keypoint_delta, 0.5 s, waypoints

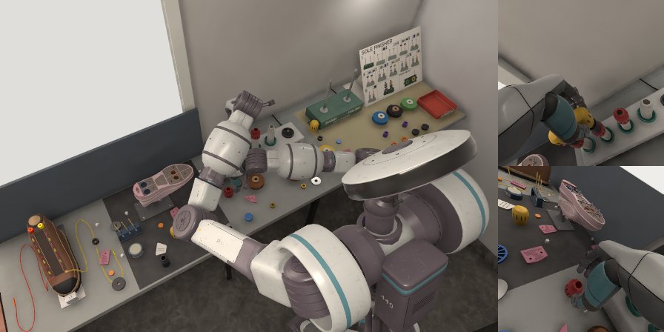R -79 1341 848, 0 100 0, -92 0 38, 51, tips 21 22 153, 34 94 155, 9 94 155. L -36 1127 1019, 0 100 1, 50 1 -86, 34, tips 21 -30 153, 34 -85 155, 9 -84 154. Base. Camera 1403, 1 81 58, 100 -1 0

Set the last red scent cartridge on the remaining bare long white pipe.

R501539500495500502504499500t500500500i500501500m500500500 L500525498494500517509499491t504455483i497525491m499521492 B500500500
